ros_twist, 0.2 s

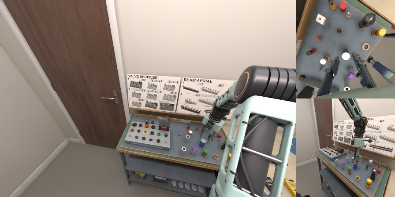R 501 -160 106, 0 1 -100, -71 -70 0, 50. Base. Camera 8 151 714, 82 15 -55, 18 -98 0

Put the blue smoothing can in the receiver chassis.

twist: {linear: {x: 0.000, y: -0.001, z: -0.018}, angular: {x: 0.00, y: 0.00, z: 0.00}}
gripper: {position: 0.050}
cmd_vel: {linear: {x: 0.000, y: 0.000}, angular: {z: 0.00}}
